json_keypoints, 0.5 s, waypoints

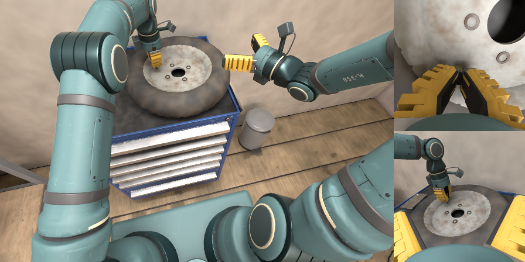R 491 -231 242, 85 52 -7, 52 -85 -2, 87. L 693 -6 87, 0 0 -100, -98 -19 0, 3. Camera 75 -16 574, 50 -12 -86, -24 -97 0
{"right": {"points": [389.2, -294.2, 250.8, 463.0, -185.7, 243.6, 519.1, -276.8, 241.4]}, "left": {"points": [692.6, -5.4, 207.3, 681.3, -8.0, 87.3, 704.3, -3.6, 87.3]}}

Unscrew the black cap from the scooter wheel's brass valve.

{"right": {"points": [389.6, -294.1, 250.7, 463.4, -185.6, 243.4, 519.5, -276.7, 241.2]}, "left": {"points": [692.3, -5.6, 206.5, 687.3, -14.2, 86.5, 698.1, 2.6, 86.5]}}
